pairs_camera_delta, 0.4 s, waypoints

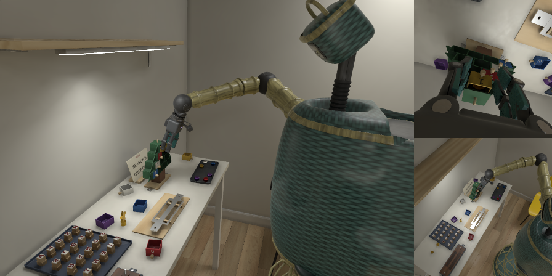R -191 37 1368, -34 85 40, -29 31 -90, 53. Base. Camera 722, 3 -94 -34

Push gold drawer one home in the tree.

position x=+4 y=+3 z=+0 grip=+9 | base forward=+0 left=+0 turn_left=+0.0
